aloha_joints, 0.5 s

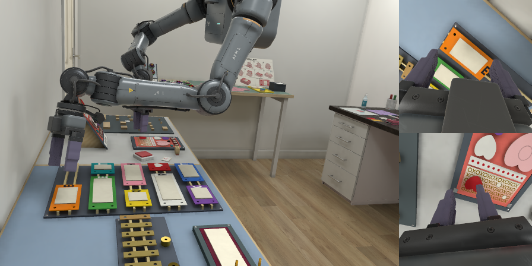R joints 59 35 -99 109 -71 -33 132, 318 -141 876, 0 0 -100, -48 88 0, 38. L joints 19 16 -6 80 1 -91 26, 567 390 927, 13 30 -95, 45 -87 -21, 94. Torso joints 638. Base. Camera 475 1273 1276, -27 -92 -27, -96 25 10
[0.338, 0.285, -0.111, 1.397, 0.021, -1.588, 0.459, 1.00, 1.025, 0.613, -1.733, 1.905, -1.244, -0.578, 2.303, 0.40, 0.638, 0.000, 0.000, 0.000]

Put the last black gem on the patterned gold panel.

[0.338, 0.285, -0.112, 1.397, 0.021, -1.589, 0.459, 1.00, 1.081, 0.826, -1.700, 1.816, -1.155, -0.437, 2.142, 0.40, 0.638, 0.000, 0.000, 0.000]
